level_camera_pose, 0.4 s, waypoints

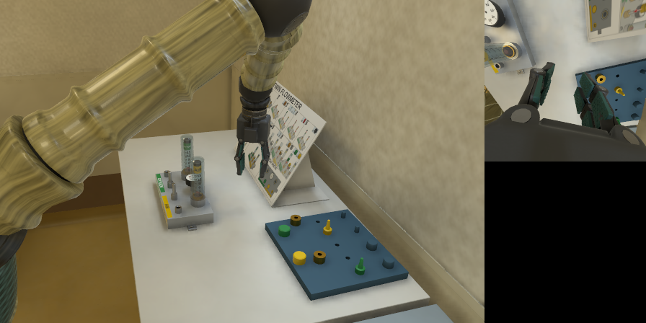R 42 570 1094, 0 100 0, 98 0 -20, 48. Base. Camera 743, 1 45 89, 100 -3 0
R511642524500600500598500480048 B500500500

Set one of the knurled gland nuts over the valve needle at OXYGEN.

R541660515500600501600500506048
